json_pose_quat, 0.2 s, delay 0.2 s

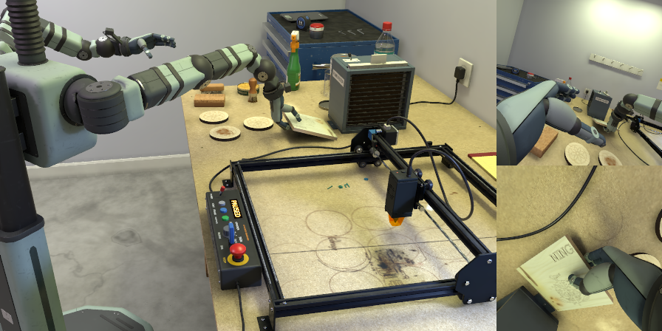R 701 -357 47, 68 -56 -48, -37 31 -88, 9, tips 14 33 102, 18 55 105, 4 54 105, -10 55 103. L 573 92 240, -8 -98 -19, -93 14 -33, 81, tips 13 10 103, 18 -89 104, 3 -89 105, -11 -90 102. Camera -631 -1115 696, 72 51 -47, 58 -81 0
{"right": {"position": [0.701, -0.357, 0.047], "rotation": [0.218, -0.367, 0.778, -0.461], "gripper": 0.009, "thumb": [0.014, 0.033, 0.102], "index": [0.018, 0.055, 0.105], "middle": [0.004, 0.054, 0.105], "ring": [-0.010, 0.055, 0.103]}, "left": {"position": [0.573, 0.092, 0.240], "rotation": [0.388, 0.420, -0.649, 0.503], "gripper": 0.081, "thumb": [0.013, 0.010, 0.103], "index": [0.018, -0.089, 0.104], "middle": [0.003, -0.089, 0.105], "ring": [-0.011, -0.090, 0.102]}}

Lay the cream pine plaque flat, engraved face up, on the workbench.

{"right": {"position": [0.689, -0.347, 0.040], "rotation": [0.193, -0.377, 0.788, -0.447], "gripper": 0.021, "thumb": [0.013, 0.026, 0.104], "index": [0.018, 0.059, 0.106], "middle": [0.004, 0.059, 0.105], "ring": [-0.010, 0.059, 0.102]}, "left": {"rotation": [0.387, 0.420, -0.649, 0.503]}}
